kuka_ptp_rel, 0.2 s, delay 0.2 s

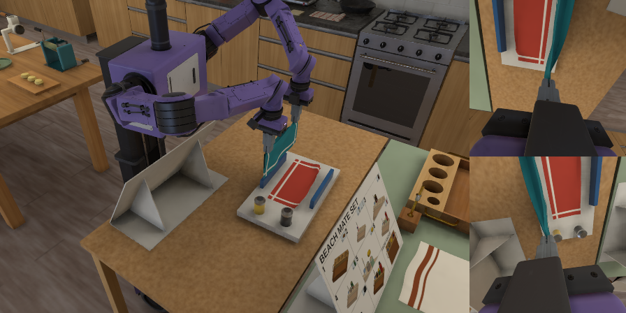R joints 111 27 73 102 -44 -96 18, 462 -52 1029, 0 0 -100, 99 -14 0, 2. L joints 133 33 43 105 -36 -77 -26, 490 163 1028, 0 0 -100, -99 14 0, 2. Torso joints 787. Base. Camera 744 -958 1724, -32 72 -61, 91 41 0

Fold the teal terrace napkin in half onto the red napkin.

R: PTP_REL {A1 -0.03, A2 0.06, A3 0.00, A4 -0.01, A5 -0.02, A6 0.00, A7 -0.06}
R: GRIP(0.0)
L: PTP_REL {A1 -0.04, A2 -0.08, A3 0.03, A4 -0.08, A5 0.03, A6 -0.02, A7 0.01}
L: GRIP(0.0)
